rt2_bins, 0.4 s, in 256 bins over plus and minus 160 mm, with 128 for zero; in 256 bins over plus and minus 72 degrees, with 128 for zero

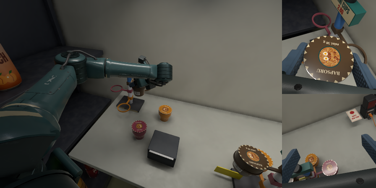R 474 -350 1297, 82 6 -57, 8 -100 1, 110. L 552 385 1097, 28 76 -59, 94 -34 0, 75. Base. Head 35 36. Camera 101 50 1434, 66 46 -59, 57 -82 0

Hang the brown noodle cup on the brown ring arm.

0 128 128 128 128 128 128 0 179 142 127 128 128 128 87 128 128 128 128 128
